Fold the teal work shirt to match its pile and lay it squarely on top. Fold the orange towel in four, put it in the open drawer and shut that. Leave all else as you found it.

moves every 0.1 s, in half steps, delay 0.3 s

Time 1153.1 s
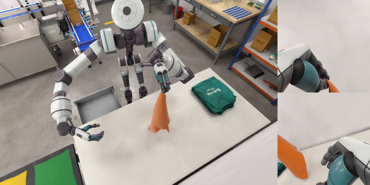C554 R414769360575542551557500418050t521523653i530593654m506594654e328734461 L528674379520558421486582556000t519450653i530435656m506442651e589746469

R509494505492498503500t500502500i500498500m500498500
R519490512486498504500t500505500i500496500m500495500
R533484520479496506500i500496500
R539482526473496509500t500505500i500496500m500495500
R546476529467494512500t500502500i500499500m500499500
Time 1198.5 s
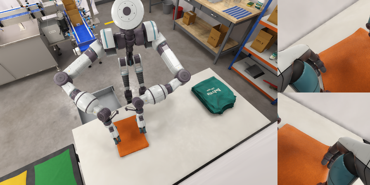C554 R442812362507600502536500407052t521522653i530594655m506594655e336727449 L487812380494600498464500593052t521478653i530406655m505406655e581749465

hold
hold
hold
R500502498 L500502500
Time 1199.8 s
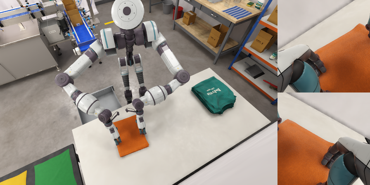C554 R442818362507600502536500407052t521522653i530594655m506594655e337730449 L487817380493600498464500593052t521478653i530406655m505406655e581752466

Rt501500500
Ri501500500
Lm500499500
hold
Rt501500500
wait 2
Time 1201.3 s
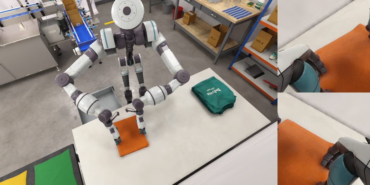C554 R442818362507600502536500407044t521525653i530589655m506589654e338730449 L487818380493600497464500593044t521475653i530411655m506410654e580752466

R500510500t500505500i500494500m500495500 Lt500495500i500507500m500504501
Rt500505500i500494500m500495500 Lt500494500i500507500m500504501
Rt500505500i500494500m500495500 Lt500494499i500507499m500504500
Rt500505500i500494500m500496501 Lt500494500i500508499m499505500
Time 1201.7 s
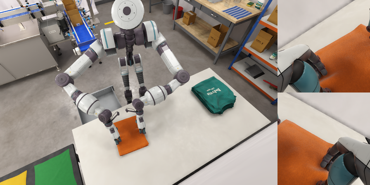C554 R442818362507600502536500407036t521528653i530584655m506585654e338730449 L487818380493600497464500593035t521471654i530417655m506416654e580752466

Rt500506500i500493500m500496501 Lt500494500i500508499m499505500
Ri500493499m500495500 Lm500504500
Rt500506500i500493500m500495500 Lt500494500i500506500m500504501
R498510500t500507500i500493500m500495500 Lt500493499i500506500m500504500
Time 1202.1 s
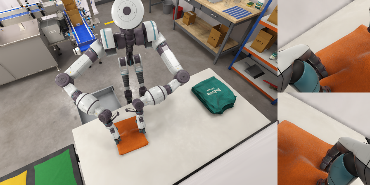C554 R442818362507600502536500407026t521533654i530578655m506579654e338730449 L487818380493600497464500593023t521466653i530424655m506422654e580752466

Rt500507499i500494499m500496500 Lt500492499m500505500
Rt500508499i500491499m500495500 Lt500497499i500508499m500505500
Rt500503499i500491499m500495500 Li500508499m500505500
Rm500495500 Li500503499m500505500
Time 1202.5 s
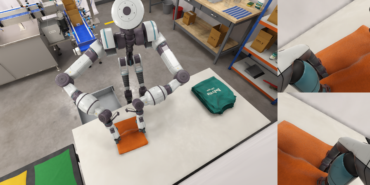C554 R442818362507600502536500407014t521537654i530571656m506573654e338730449 L487818380493600498464500593014t521463654i530430656m506427655e580752466

Ri500498499m500495500 L500510500i500501499m500506500
R498510502t500511498i499492498m500498499 Li500500499m500506500
Rt502525493i499484494m500495497 Lt500495499i500501499m500501499
Rt504538486i498476489m500490494 Lt502481496i499512496m501505497
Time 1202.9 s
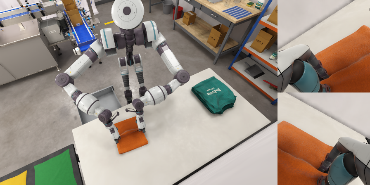C554 R442818362507600502536500407009t521537654i530564655m506569655e338730449 L487818380493600497464500593010t521464654i530435656m506432655e580752466

Rt505541483i498473487m500488494 L498508502t503468490i499520492m501508495
L500508500t505459484i498525488m501512494
Rm501489495 Lt505460484
hold
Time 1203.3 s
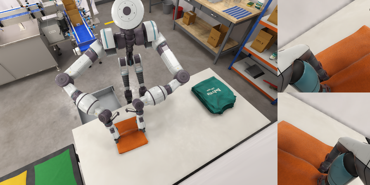C554 R442818362507600503536500407005t521539654i531562655m506567654e338730449 L487818380493600498464500593006t521463654i530439654m506435654e580752466

Rt505540483m502489495 Lm500510495
R498510498 Lt504461484m501511495
L500510498
Lt504460484
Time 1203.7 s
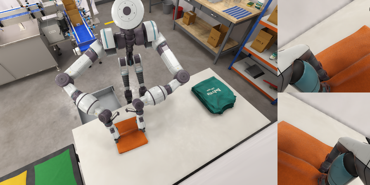C554 R442818362507600503536500407004t521540654i530562655m506566654e338730449 L487818380493600498464500593003t522461654i530440654m506437654e580752466

hold
L500508498
Lm499511494
hold
L500510498
hold
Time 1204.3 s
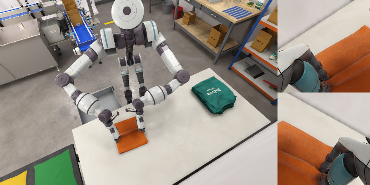C554 R442818362507600503536500407004t521540654i530562655m507566654e338730449 L487818380493600498464500593002t522461654i530439654m508437654e580752466

hold
hold
L500508500
hold
hold
L500510498
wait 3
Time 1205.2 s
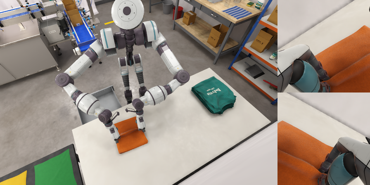C554 R442818362507600503536500407004t521540654i530562655m507566654e338730449 L487818380493600498464500593002t522461654i530439654m505438654e580752466

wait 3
R498500500 L500498500
R498488500 L500486500
R500478498 L500478498
R500472498 L500472498
R500472500m500490495 L500472500
R500472502 L500474502
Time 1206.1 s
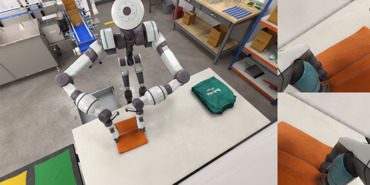C554 R442817362507600503536500407004t521540654i530563655m507565653e337730449 L487816380493600498464499593002t522461654i530439654m505438654e581752466

R500474502 L500474500e506482495
R500476500t505540483 L502476500
R498484500 L502484500
L500496500
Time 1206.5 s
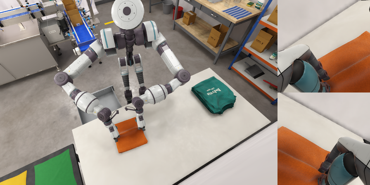C554 R442810362507600503536500407003t521540654i530563655m506565653e336728449 L487810380493600498464500593002t522460654i530439654m505438654e581750465

hold
hold
hold
hold
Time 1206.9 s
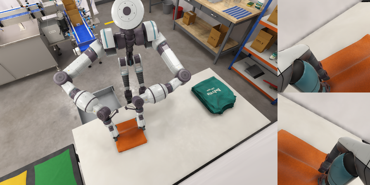C554 R442808362507600503536500407003t521540654i529563655m506565653e336727450 L487807380493600498464500593002t522460654i530439654m505438654e582748465

R500490500 L500490502
R500480500 L500480502
R500466498 L500466500
R500460500e494480501 L500460500
R502450500e494476501 L500450500
R502446502e494476501 L500446500
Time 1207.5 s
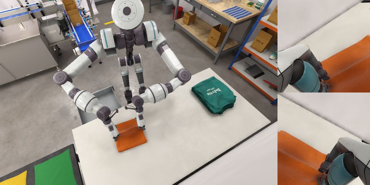C554 R442805362507600503536500407003t521540654i529563655m506565653e335725450 L487805380493600498464500593002t522460654i530439654m505438654e582746464

R500444500e494478501 L500444500
R500444500 L500446500e505470489
R500442500 L500442498e503468490
R500440500 L500442498e501468490
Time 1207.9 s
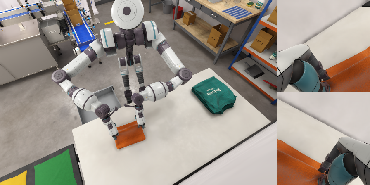C554 R442796362507600503536500407003t521540654i529563655m506565653e334722450 L487796380493600497463500593002t522460654i530439654m505438654e583743463

R498444500 L500444500e501472492
R500446500 L500446502e501472492
R500448500 L498448500
R502454500 L500454500
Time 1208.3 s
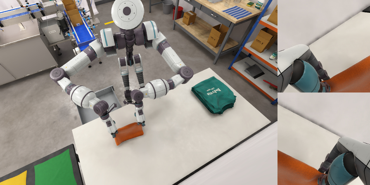C554 R442784362507600503536500407003t521540654i529563655m506565653e333717450 L487784380493600497464500593002t522460654i530439654m505438654e583737461

R500462500 L500462500
R500472502 L500470500
R500484500
hold
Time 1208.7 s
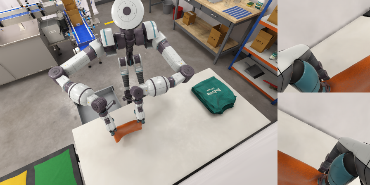C554 R442774362507600503536500407003t521540654i529563655m506565653e332714450 L487774380493600498464500593002t522460654i530439654m505438654e584732460

L500500500
hold
hold
hold
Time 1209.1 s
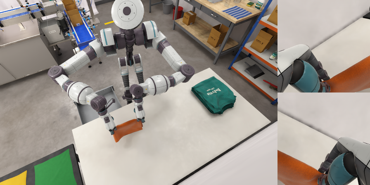C554 R442770362506600503536500407003t521540654i529563655m506565653e332713450 L487770380493600498464500593002t522460654i530439654m505438654e583730459

hold
B497499500
B486497500
B471494500
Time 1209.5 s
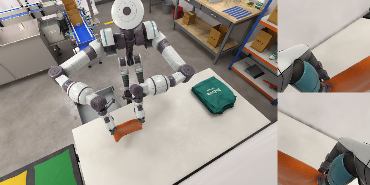C554 R442770362506600503536500407003t521540654i529563655m506565653e332713450 L487770380493600498464500593002t522460654i530439654m505438654e583730459

B456490500
R493488513498500498500 B447487500
B444487500
B448488500
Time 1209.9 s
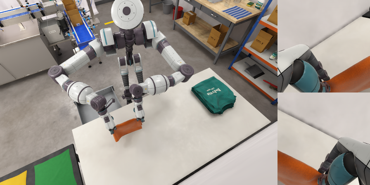C554 R440772365506600504536501407003t521540654i529562655m506565653e330713455 L485771383493600499464499593002t522460654i530439654m505438654e581730464

L503506494 B458491500
B474494500
L505506491 B489497500
B496496500
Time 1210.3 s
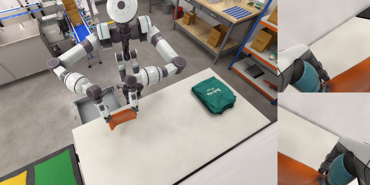C554 R429769388507600502536500407003t521540654i529563655m506565653e320713475 L474769406493600497464500593002t522460654i530439654m505438654e571730484

B493491500
B485485500
B476479500
B470474500
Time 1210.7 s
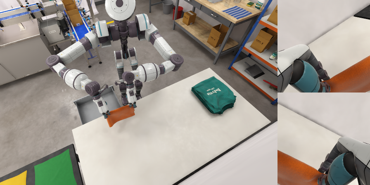C554 R426770394507600502536500407003t521540654i529563655m506565653e316713482 L471770411493600497464500593002t522460654i530439654m505438654e567730491

B465469500
B462466501
B460463501
B459462501
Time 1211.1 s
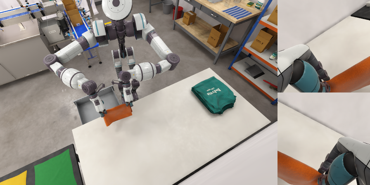C554 R415770401507600503536500407003t521540654i529562655m506565653e303713491 L460770419493600498464500593002t522460654i530439654m505438654e554730500

B458461500
B458462500
B460464501
B463467501
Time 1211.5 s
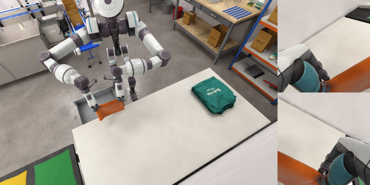C554 R399770411507600503536500407003t521540654i529562655m506565653e289713500 L444770429493600498463499593002t522460654i530439654m505438654e540730509

B467470501
B471474500
B476478500
B483484500
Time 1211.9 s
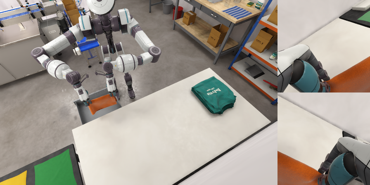C554 R381770424507600503536500407003t521540654i529563655m506565653e271713512 L426770442493600498463500593002t522460654i530439654m505438654e522730522

B489490500
hold
hold
hold
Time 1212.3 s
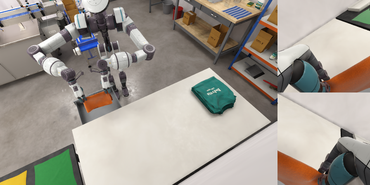C554 R369770432507600503536500407003t521540654i529563655m506565653e260713520 L414770450493600497463500593002t522460654i530439654m505438654e511730530

R502500500
hold
hold
hold
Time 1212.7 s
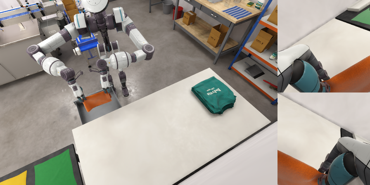C554 R369770432507600503536500407003t521540654i529563655m506565653e259713520 L414770450493600498463500593002t522460654i530439654m505438654e510730530

hold
hold
hold
hold
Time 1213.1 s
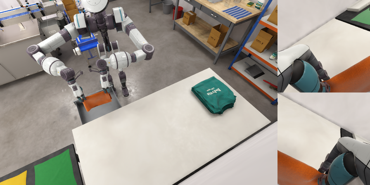C554 R368770433507600503536500407003t521540654i529563655m506565653e259713521 L413770451493600498463500593002t522460654i530439654m505438654e510730530

hold
hold
hold
hold
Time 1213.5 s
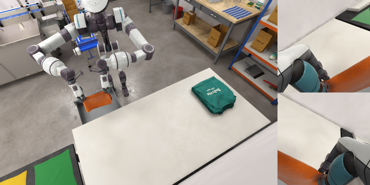C554 R369770433507600503536500407003t521540654i529563655m506565653e259713521 L413770451493600498463500593002t522460654i530439654m505438654e510730530

hold
hold
hold
hold
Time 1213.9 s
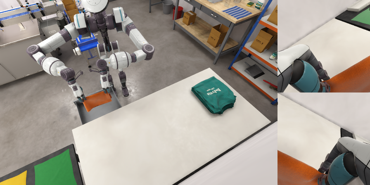C554 R369770433507600503536500407003t521540654i529563655m506565653e259713521 L413770451493600498463500593002t522460654i530439654m505438654e510730531

hold
hold
hold
hold
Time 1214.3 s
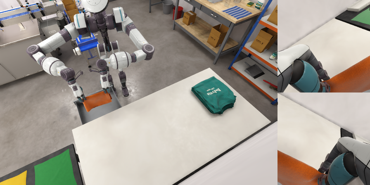C554 R369770433507600503536500407003t521540654i529563655m506565653e259713521 L413770451493600498463500593002t522460654i530439654m505438654e510730531

hold
hold
hold
hold
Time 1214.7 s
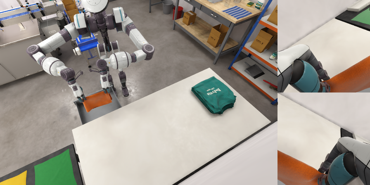C554 R369770433507600503536500407003t521540654i529563655m506565653e259713521 L413770451493600498463500593002t522460654i530439654m505438654e510730530

hold
hold
hold
hold
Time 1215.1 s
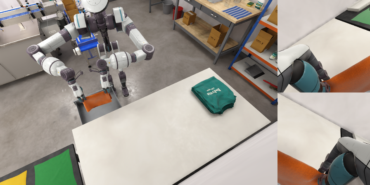C554 R369770433507600503536500407003t521540654i529563655m506565653e259713521 L413770451493600498463500593002t522460654i530439654m505438654e510730531

hold
hold
hold
hold
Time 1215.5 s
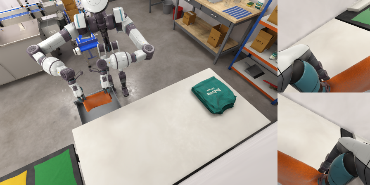C554 R369770433507600503536500407003t521540654i529563655m506565653e259713521 L413770451493600498463500593002t522460654i530439654m505438654e510730531

hold
hold
hold
hold
